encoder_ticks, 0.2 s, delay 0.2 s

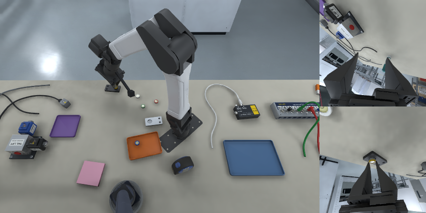R joints 12 8 120 24 90 1, 416 -222 27, 46 9 -88, -20 98 0, 17. L joints -25 -16 123 46 63 -8, 328 346 122, 56 -24 -79, -7 94 -34, 75. Camera -107 -46 632, 42 -36 -84, -65 -76 0
2190,2140,3410,2321,3077,2059,17,1762,1861,3449,2574,2761,1955,75

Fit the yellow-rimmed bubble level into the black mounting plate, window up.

2190,2147,3417,2304,3077,2060,13,1762,1861,3449,2574,2761,1955,75
